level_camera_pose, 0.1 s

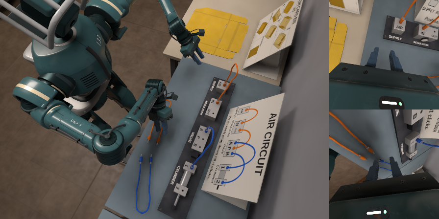R -60 871 324, 6 85 -52, 76 -38 -52, 32. L 133 865 697, 55 79 -26, -42 0 -91, 32. Base. Camera 1836, -5 90 44, 100 5 0
R485718331506585448576462448032 L533716424555579474458500409032 B500500500

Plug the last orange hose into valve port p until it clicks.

R484720334497584446588476458032
